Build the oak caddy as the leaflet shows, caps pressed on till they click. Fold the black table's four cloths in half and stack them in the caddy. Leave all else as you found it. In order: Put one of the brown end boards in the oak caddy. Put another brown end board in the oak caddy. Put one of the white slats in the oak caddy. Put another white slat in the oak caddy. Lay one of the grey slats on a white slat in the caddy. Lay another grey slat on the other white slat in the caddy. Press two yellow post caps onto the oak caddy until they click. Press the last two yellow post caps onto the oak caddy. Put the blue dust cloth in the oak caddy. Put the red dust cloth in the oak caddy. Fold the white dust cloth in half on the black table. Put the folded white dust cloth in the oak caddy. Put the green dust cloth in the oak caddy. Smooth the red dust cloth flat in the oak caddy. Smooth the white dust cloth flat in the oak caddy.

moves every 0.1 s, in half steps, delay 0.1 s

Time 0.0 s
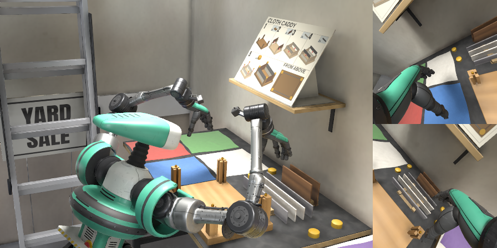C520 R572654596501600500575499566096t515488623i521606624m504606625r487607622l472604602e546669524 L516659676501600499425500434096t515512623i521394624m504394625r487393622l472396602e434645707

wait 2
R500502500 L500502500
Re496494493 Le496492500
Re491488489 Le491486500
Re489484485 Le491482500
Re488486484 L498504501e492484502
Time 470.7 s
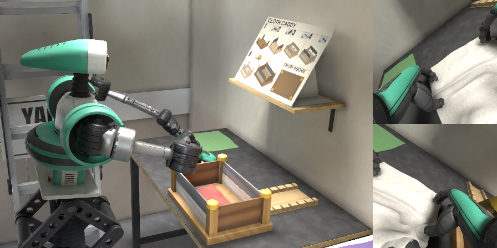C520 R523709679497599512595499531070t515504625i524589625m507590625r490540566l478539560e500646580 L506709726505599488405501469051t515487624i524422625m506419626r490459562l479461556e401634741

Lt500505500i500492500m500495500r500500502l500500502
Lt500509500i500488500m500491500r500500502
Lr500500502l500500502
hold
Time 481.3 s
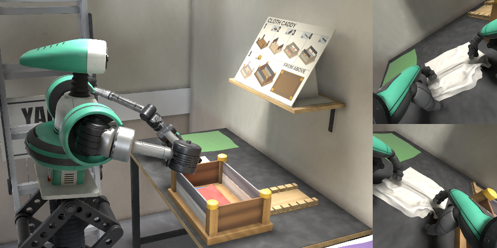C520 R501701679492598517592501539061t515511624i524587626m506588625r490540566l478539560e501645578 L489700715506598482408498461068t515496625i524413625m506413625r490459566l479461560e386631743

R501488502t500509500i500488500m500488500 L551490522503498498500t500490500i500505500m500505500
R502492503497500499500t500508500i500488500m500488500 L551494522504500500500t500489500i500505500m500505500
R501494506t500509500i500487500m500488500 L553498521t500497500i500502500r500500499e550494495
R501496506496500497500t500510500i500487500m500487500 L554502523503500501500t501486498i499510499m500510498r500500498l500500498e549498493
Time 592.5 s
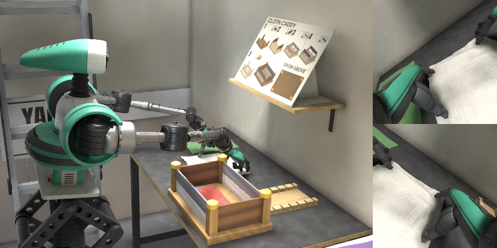C520 R551711691488599508592508540096t515488623i524605624m506626620r490540566l479539559e491640607 L533710735498599486408493462096t515512623i523394624m506380622r490459566l478461559e428645728

R508504502m500483504 L505504502500500500500m500504502
R506506503m500485503 L508506502m500506502
R505506502500500500500m500486503 L509506504500500500500m500508502
R505508502m500486503 L508506502m500508502
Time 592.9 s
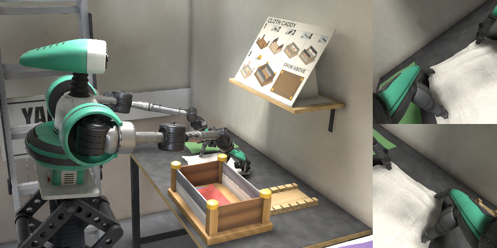C520 R553711692490599509592505540096t515488623i524604625m506613623r490540566l479539559e489641609 L535710736500599487408495462096t515512623i523394624m506383623r490459566l478461559e429646727

R505506502500500500500m500486503 L506508503m500508501
R501506502 L505508502501498502500m500507501
R503508501m499489502 L505508502m500507501
L503506501m500506502
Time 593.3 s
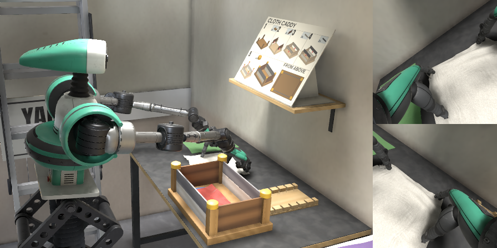C520 R555711693492599510592503540096t515488623i524604625m507606625r490540566l479539559e488642611 L537710736501599488408496461096t515512623i524395624m506390624r490459566l478461559e431646726

R498506501 L501506502m500506502
Rm499493502 Li501499500
Rm499495501 L500508500
Rm499496501 Lm500505502
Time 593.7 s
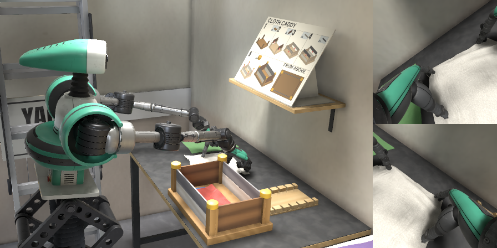C520 R556711693492599510592503540096t515488623i524604625m506603626r490540566l479539559e485642614 L537710737501599488408497461096t515512623i524394624m507393625r490459566l478461559e431646725

hold
Rm500497501 Li499500500
hold
Rm500498501
R496508497498500501500m500499501
Lm499504501
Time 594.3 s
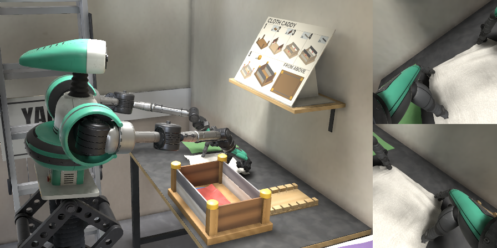C520 R556711693492599510592503540096t515488623i524604625m506603626r490540566l479539559e485642614 L537710737502599488408497461096t515512623i524394624m507394626r490459566l478461559e431646725

Rm499499500
Rm499500500 Lm499504500
hold
R499506498m499501500
hold
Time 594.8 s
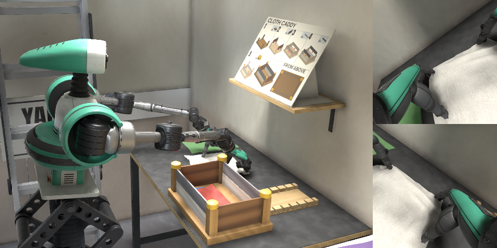C520 R555711693493599510592502540096t515488623i524604625m506604626r490540566l479539559e486642613 L537710737502599488408497461096t515512623i523394624m506394625r490459566l478461559e431646725

Rm499502500
hold
Rm499503500
hold
Rm500504500 Lm500505502
hold
hold
Rm499505500
hold
hold
Rm500505500
Rm500506499 Lm500505501
hold
hold
Rm500506499
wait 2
Rm499506500
hold
Lm499505500
hold
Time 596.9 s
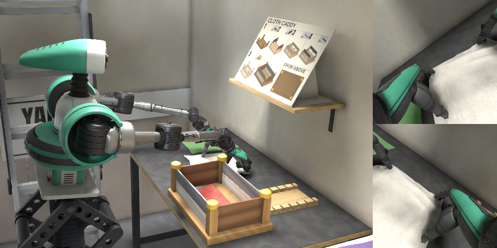C520 R555711693493599509592503540096t515488623i524604625m506606626r490540566l479539559e486642613 L537710737501599488408497461096t515512623i523394624m506393625r490459566l478461559e431646725

Rm500506499
Rm500507499 Lm500505501
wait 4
Lm500506502
Rm500506498
hold
hold
Rm499503499
Rm499502500
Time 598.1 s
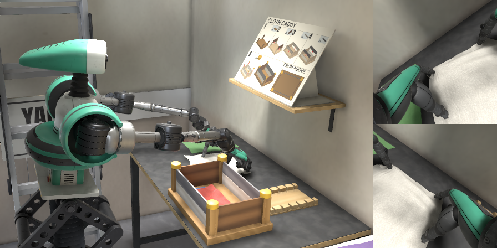C520 R555711693493599509592503540096t515488623i524604625m506609624r490540566l479539559e486642613 L537710737502599488408497461096t515512623i523394624m506394625r490459566l478461559e431646725

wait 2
R499502498m499501501 L497506499
R499498498m499500501 L496502497498500501500
R498492497 L496496497
R496486497500502500500m500499500 L496488497
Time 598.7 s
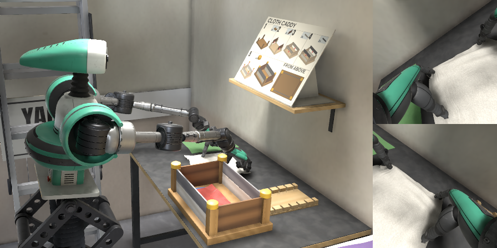C520 R555711693492599509592503540096t515488623i524604625m506609625r490540566l479539559e487642612 L537710737502599488408497461096t515512623i523394624m506395626r490459566l478461559e431646726

R494478497m500498500e520492475 L496480497m499502500
R494476497m501498500e517494472 L495474498499500498500m500497499
R494476497502500499500e517494477 L495474498m500496499
R493476499e515492478 L494476497m500496499
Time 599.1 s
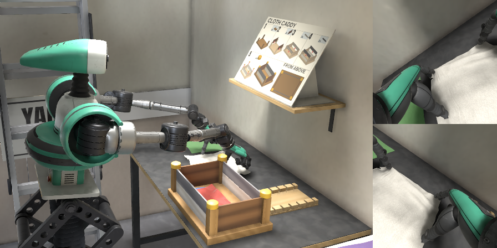C520 R554706692493599510592503539096t515488623i524604625m506607625r490540566l479539559e491640607 L536705736502599487408497461096t515512623i523394624m506397626r490459566l478461559e429644727

R491476500m500499500e513490482 L494474497
R490478499e512490484 L493478495502500499500m500499500
R491474500e507486484 L493476492
R489476501502500499500 L492476493
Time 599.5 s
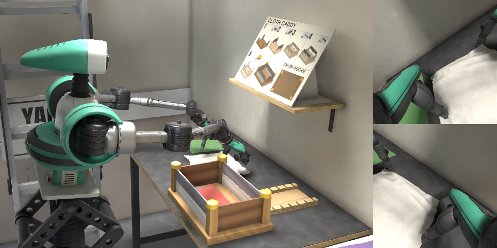C520 R552701692494599510592502539096t515488623i524604625m506606625r490540566l479539559e494638603 L535700735503599488408498461096t515512623i523394624m506394625r490459566l478461559e427642730

R488480502 L493478495499500498500
R491484500 L493482495
R492488502 L495488496
R494490501 L498492497
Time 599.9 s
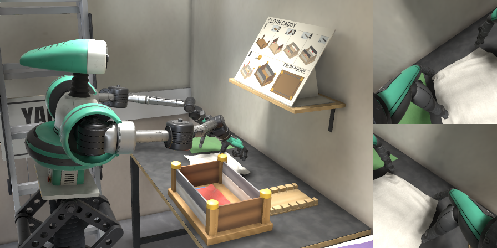C520 R550697693494599511592501539096t515488623i524604625m506606625r490540566l479539559e496635600 L533696734504599488408499461096t515512623i523394624m506394625r490459566l478461559e424641731

L499496498
hold
hold
hold
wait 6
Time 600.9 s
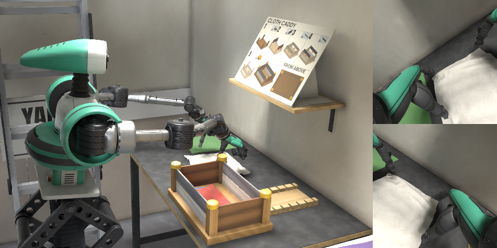C520 R550696693494599511592501539096t515488623i524604625m506606625r490540566l479539559e496634600 L533695734504599488408499461096t515512623i523394624m506394625r490459566l478461559e424641732

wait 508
B501502500
B505511499
L498500501 B512525497
B517535496
R501504513497500499500 B518536496
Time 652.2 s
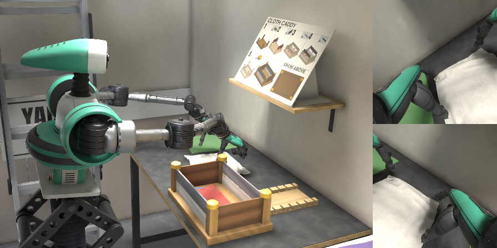C520 R550695696494599512592501539096t515488623i524604625m506606625r490540566l479539559e496634605 L534694737504599489408499462096t515512623i523394624m506394625r490459566l478461559e425641737

B514528497
B507514498
hold
hold
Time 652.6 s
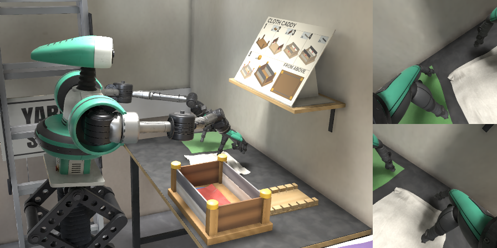C520 R552697712494599509593502538096t515488623i524604625m506606625r490540566l479539559e497634618 L536696753503599487407498462096t515512623i523394624m506394625r490459566l478461559e426641751

hold
hold
hold
hold
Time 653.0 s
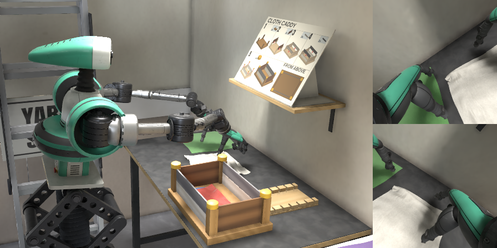C520 R552696709495599511593501538096t515488623i524604625m506606625r490540566l479539559e497634617 L536695750504599488407499462096t515512623i523394624m506394625r490459566l478461559e427641750

hold
hold
hold
hold
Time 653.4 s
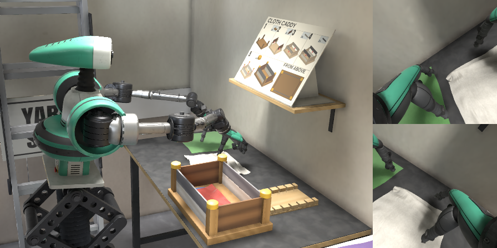C520 R552696709495599511593501538096t515488623i524604625m506606625r490540566l479539559e497634617 L536695750504599488407499462096t515512623i523394624m506394625r490459566l478461559e426641750

hold
hold
hold
hold
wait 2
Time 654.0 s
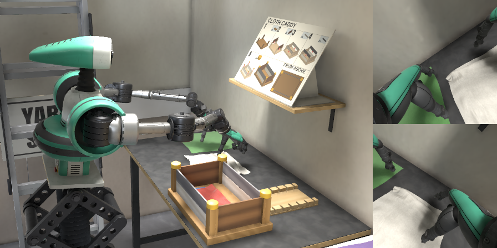C520 R552696709495599510593501538096t515488623i524604625m506606625r490540566l479539559e497634617 L536695751504599488407499462096t515512623i523394624m506394625r490459566l478461559e426641750

hold
R499498498t500508501i500497500m500496500 Lt500492501i500503501m500503500
R497498495t500513501i500491500m500491500 L502500499500498500500t500487501i500509501m500509500
R495498491500498500500t500515501i500489500m500488500 L503502498503496501500t500485501i500511501m500512500
R496500489t500513500i500492499m500488500 L504504495504496500500t500487500i500512500m500512500
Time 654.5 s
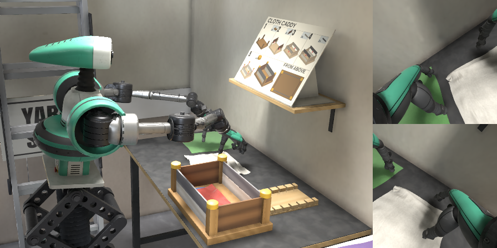C520 R552696709495599510593501538086t515498624i523597626m506600625r490540566l479539559e497634616 L536695751504599488408499461087t515502624i523401626m506400625r490459566l478461559e427641750

R495500487t500506500i500492499m500488500 L506504494504494500500t500487500i500511500m500512500
R495498487500498500500t500506500i500495500m500489500 L506504494503494501500t500486500i500512500m500512500
R493498488t500504500i500495500m500495500 L505502497503494501500t500485500i500512500m500512500
R492498486502498499500t500504500m500499500 L505502497504494500500t500488500i500511500m500512500
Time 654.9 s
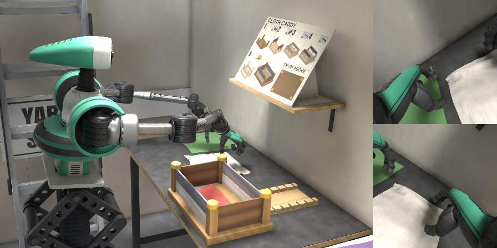C520 R551696706495599510592501539064t515508624i523588625m506585625r490540566l479539559e499634612 L537696750504600491409499458055t515486624i523416626m506415625r490459566l478461559e428641749

R492498486502498499500t500512499i500494500m500497499r500500498l500500499 L505504497504494500500t500491500i500512500m500512500
R495498487500498500500t500501500i500499500m500499500r500501500l501500500 L506504494504494503500t500499500i500511500m500511500
R495500487500496500500t500508500i500495500m500494500r500500499l500500499 L506504494504494503500t500498500i500505500m500505500
R494500485t500495500i501500500m500500501r500500501l500500501 L507504496504494500500m500502499
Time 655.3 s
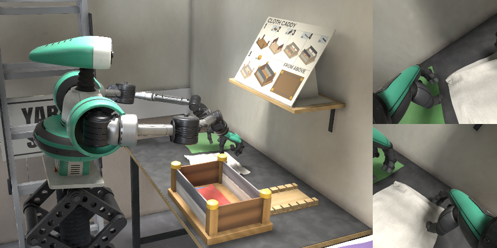C520 R549696703495599511591500541054t515514624i523584625m506583625r490540565l479539559e501633608 L539697749503600494412500453032t515477624i523430626m506430626r490459566l478461559e430641747

R492498486500498500500t500496500 L505504497504494500500t501488498i500505499m500505498r500500498l501500499
R495498487i500501500 L504504495503494501500t500499500i500502500m500501500r500501500l501500501
R495498487500498500500 L504504495503494501500t500493498i500505499m500504499r500500499l500500499
R494498485 L505504497504494500500t499505501i500499500m500499501r500500501l500500501
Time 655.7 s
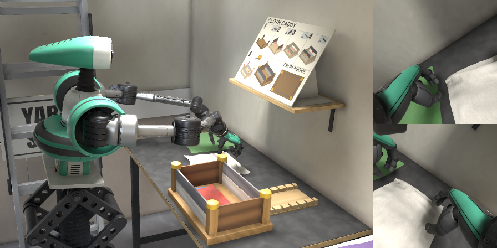C520 R548696700495599511591500542057t515511624i524583625m506583626r490540566l478539560e502633604 L540699748503600496414500449023t515471624i523433625m506433625r490460565l479461559e432641746

R493498488500498500500 L507504496504494500500r500500501
R493498488 L507504496504494503500
R495498487500498500500 L506504494504494503500
R495498487502496499500 L506504494504494500500
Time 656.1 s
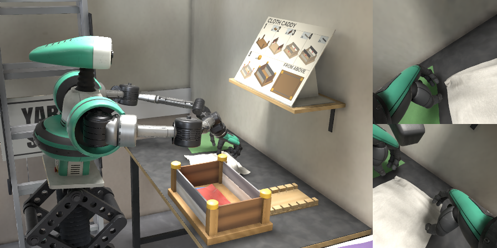C520 R547695697495599511590500543057t515511624i524583625m506583626r490540566l478539560e503632600 L541700748502600499416501445027t515474624i523432625m506432625r490460566l479461560e435642744

R493498488 L505504497504494500500
R494500490 L505504497503494501500
R498500492 L505504497503494501500
L505504497504494500500
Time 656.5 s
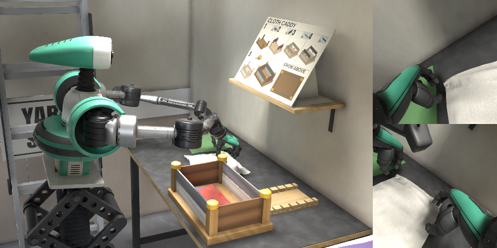C520 R546695695496599512589499545057t515511624i524583625m506583626r490540566l478539560e504632596 L543701747501600502419502441027t515475624i523432625m506432625r490460566l479461560e437642742

R497498499 L506504494504496500500
L504502495503496501500
L502502499
hold
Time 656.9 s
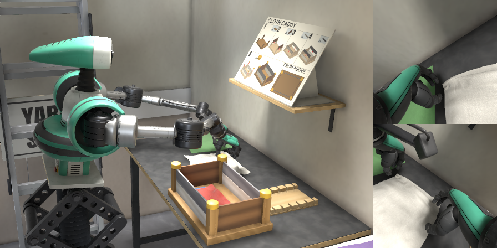C520 R545695694495599512589499545057t515511624i524583625m506583626r490540566l478539560e504632596 L544702746501600504421503439027t515475624i523432625m506432625r490460566l479461560e439642740

R500500500
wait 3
L501502497
L501506497501498502500
L499510498
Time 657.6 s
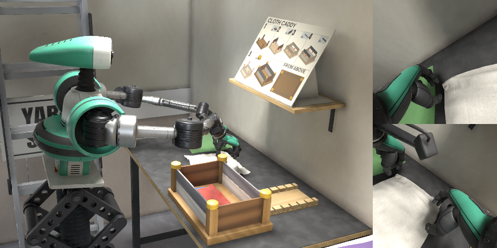C520 R546695694495599512589499545057t515511624i524583625m506583626r490540566l478539560e504632596 L544702746501600504421503439027t515475624i523432625m506432625r490460566l479461560e440643739

L500514500
L500518500
L499518498
L501516497
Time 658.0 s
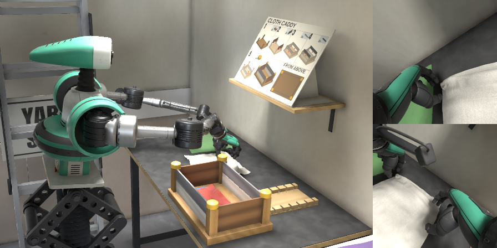C520 R546695694495599512589499545057t515511624i524583625m506583626r490540566l478539560e504632596 L544705746500600505422503438027t515475624i523432625m506432625r490460566l479461560e440644738

L501514497
L501510497
hold
L500502500
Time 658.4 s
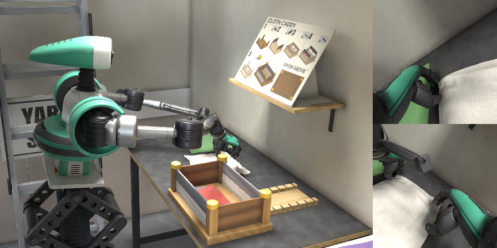C520 R546695694495599512589499545057t515511624i524583625m506583626r490540566l478539560e504632596 L544709746500600505422503438027t515475624i523432625m506432625r490460566l479461560e441645737

hold
hold
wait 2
L498502501
L498506501
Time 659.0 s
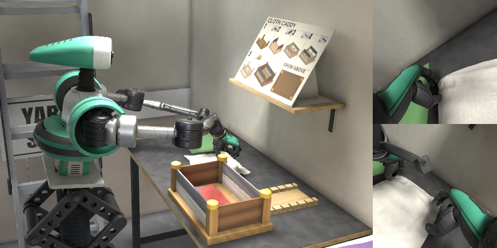C520 R546695694495599512589499545057t515511624i524583625m506583626r490540566l478539560e504632596 L544709746500600505422503438027t515475624i523432625m506432625r490460566l479461560e441646737

L500508500
L499508498
L500506500
L500508500t501500500
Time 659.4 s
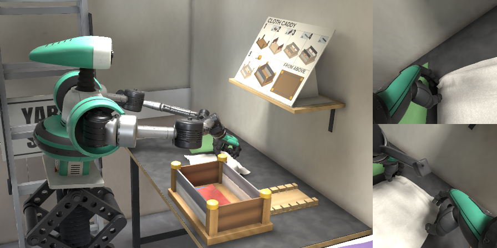C520 R545695694495599512589499545057t515511624i524583625m506583626r490540566l478539560e504632596 L544710746500600505422503438027t514474624i523432625m506432625r490460566l479461560e441646737

hold
L498508501
hold
hold
L498510501t502501500
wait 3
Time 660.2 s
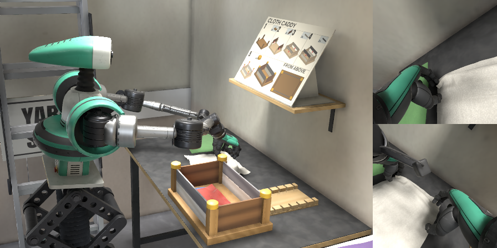C520 R545695694495599512589499545057t515511624i524583625m506583626r490540566l478539560e504632596 L544711746500600505422503438027t514474624i523432625m506432625r490460566l479461560e441646736

L501508502499500503500t502501501
L501508502498500505500
L501508502497500504500
Lt503501501i501499501
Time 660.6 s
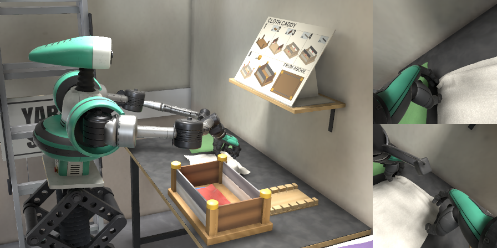C520 R545695694495599512589499545057t515511624i524583625m506583626r490540566l478539560e504632596 L544711746498600504421500438027t514475624i523433625m506432625r490460566l479461560e442646736

L498510501
hold
L499510498i500498501
Lt502501500
Li500497501
Li500497500
hold
L498510501499498503500i500496500
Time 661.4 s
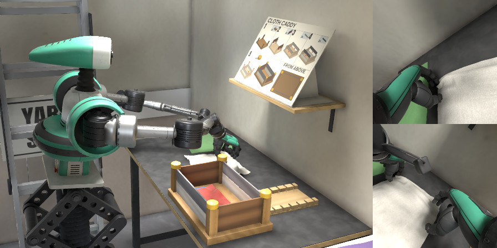C520 R545695694495599512589499545057t515511624i524583625m506583626r490540566l478539560e504632596 L544711746498600503421501438027t515475625i524433626m506432625r490460566l479461560e442646736

Lt502501500
hold
Lt502507500i500491501m500494500
L500508500500500500500t502514499i500483500m500489500
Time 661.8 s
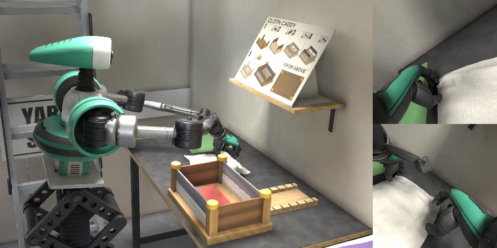C520 R545695694495599512589499545057t515511624i524583625m506583626r490540566l478539560e504632596 L544711746497600503422500438027t515475624i524432625m506432625r490460566l479461560e442646735

L501508502t502522499i500475500m500484500
L502508503t502527498i500468498m500483500
L505508504t501523498i500471497
L506508506t500516498i500477497
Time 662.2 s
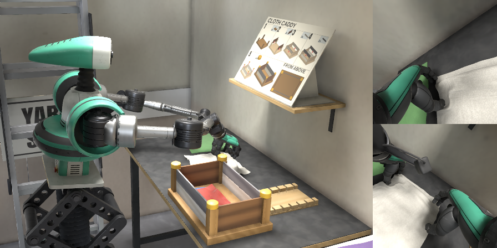C520 R545695694496599512589499545057t515511624i524583625m506583626r490540566l478539560e504632596 L544711746498600503421500438055t517489624i523420625m506419625r490460566l479461560e442646735

L506508506t500508499i500496500m500495500
L506506506500500500500t499502500i500511503m501493501
L505506504t499497501i501514503m501491502
L506506506t498494501i501510501m501491501
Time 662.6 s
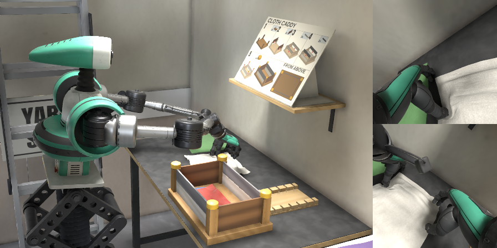C520 R545695694495599512589499545057t515511624i524583625m506583626r490540566l478539560e504632596 L546711747498600503422501438087t517509622i523399624m506415624r490460566l479461560e443646734

L506508506t498492501i500507500m500491501
L505510504500500500500t499492501m500492501
L503508505t499492501i500505501m500493501
L504508507t500491501
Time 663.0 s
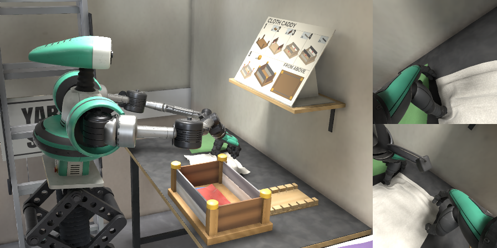C520 R545695694496599512589499545057t515511624i524583625m506583626r490540566l478539560e504632596 L547711748499600504422501438080t515504623i524409625m507409625r490460566l479461560e444646733

L507510508t500492500i500500501m500496500
L506510506t500493500i500498500
L503510505t500493500m500504500
L504510507i501494500m500505500
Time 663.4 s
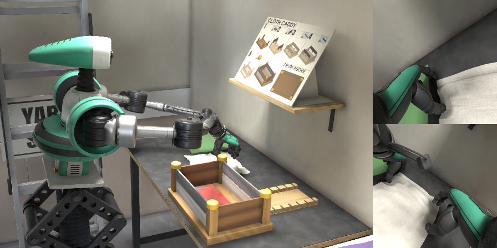C520 R545695694496599512589499545057t515511624i524583625m506583626r490540566l478539560e504632596 L548711748499600504421501438074t515498624i523415626m507404626r490460566l479461560e445646732

Li501493500
L503510505i501492500
Lt500496501i500491499m500501500
Li500491499
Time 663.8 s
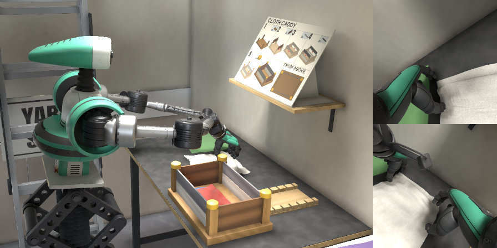C520 R545695694496599512589499545057t515511624i524583625m506583626r490540566l478539560e504632596 L548711749499600504421501438070t515496624i524414626m507409626r490460566l479461560e446646731

L499508503t500495501
Li500502500
L499508503502500499500
Lt501495500i500504500
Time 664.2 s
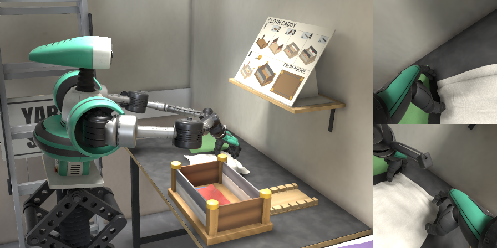C520 R545695694495599512589499545057t515511624i524583625m506583626r490540566l478539560e504632596 L548711749498600503421500438073t515496624i524407625m507409626r490460566l479461560e446646731

hold
L498506501t500493500i500506500m500505499
L498502501i500506500
R500502500 L498494501502502499500i500506500m500505500
R497502499499502498500 L497484499501504497500i500502500m500501500
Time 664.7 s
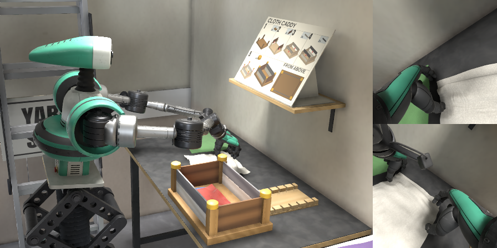C520 R545695694495599512589499545057t515511624i524583625m506583626r490540566l478539560e504632596 L548711749498600503421501438067t515495624i524414625m507413625r490460566l479461560e446646731

R497502499499504498500 L495474496499504498500t501487500i500507500m500506500r500500498l500500498
R496500500500506500500 L493470492496506497500t500498500i500502500m500501500r499500500l501500500
R496502497500506500500 L490472490496508497500t500502500i500500501m500501500r500500501l500500501
R496502497500504500500 L486476487496510497500i500497500r500500501l500500501
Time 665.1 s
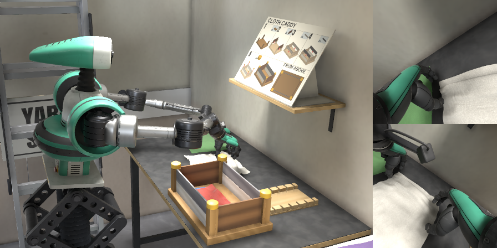C520 R545695694496599512591498542057t515511624i524583625m506583626r490540566l478539560e504632596 L547706748500600503419501441051t515484624i524419625m507418625r490460565l479461559e443645735

R497502499500504500500 L482480485495512496500t500503500
R496502500500506500500 L480484484494512497500
R495504498500506500500 L479484482495512498500
R496502497500504500500 L479484482495512498500
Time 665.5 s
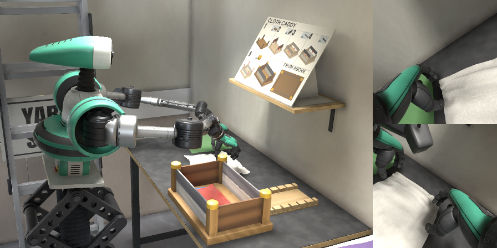C520 R544696694497599512592498539057t515511624i524583625m506583626r490540566l478539560e504632596 L544702745503600500415502448058t515489624i524417625m507417625r490460566l478461560e437644741

R497502499500504500500 L479486482494512497500
R497502499500504500500 L478490480494512497500
R496502497500506500500 L478494480495514498500
R496502497500506500500 L479496479495514498500
